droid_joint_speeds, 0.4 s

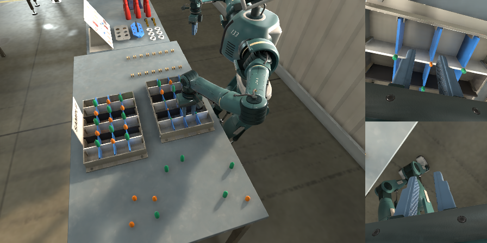R joints 117 97 -105 138 -83 101 64, 267 -358 171, 0 0 -100, -38 -93 0, 24. L joints 112 74 -119 129 -90 80 -22, 341 295 106, 1 -1 -100, 97 25 0, 32. Torso joints 410. Base. Camera 398 1015 898, -3 -65 -76, -100 4 0

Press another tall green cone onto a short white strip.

[0.00, 0.00, 0.00, 0.00, 0.00, 0.00, 0.00, 0.79, 0.06, 1.03, 0.12, 0.21, -0.18, 0.43, -0.72, 0.71, 0.000, 0.000, 0.000, 0.000]
